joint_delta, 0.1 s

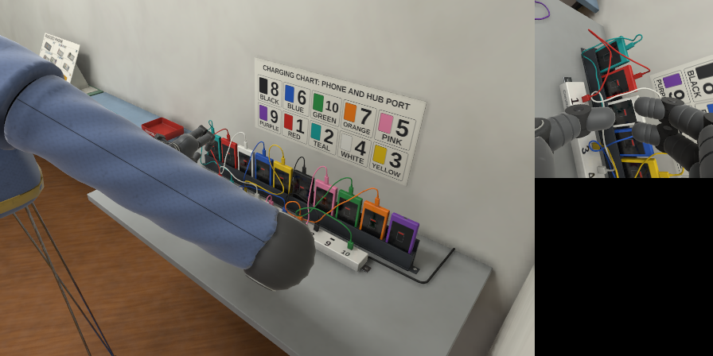R joints 46 49 -99 134 40 -52 68, 632 -31 1067, 80 43 -42, 55 -25 80, 18, tips 0 -21 159, 15 20 160, -15 20 160. Torso joints 914. Base. Camera 35 -951 1661, 58 61 -54, 73 -69 1

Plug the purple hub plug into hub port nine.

R594543459519293528475501i500500500m500500500 B500500500
